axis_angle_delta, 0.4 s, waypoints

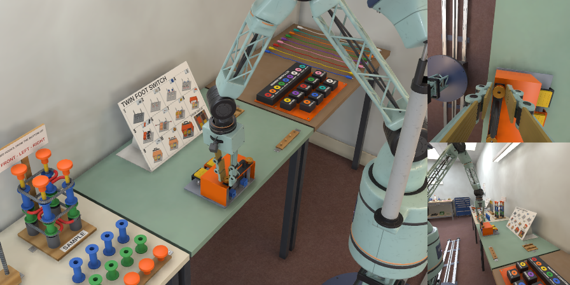R 539 286 130, -1 -13 -99, 100 -1 0, 32. Base. Camera -326 1623 1443, 46 -66 -59, -82 -57 1

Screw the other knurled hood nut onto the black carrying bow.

position: 0.1 1.5 0.0; rotation: 1.00 -0.02 -0.01 7.7
base: 0.0 0.0 0.0
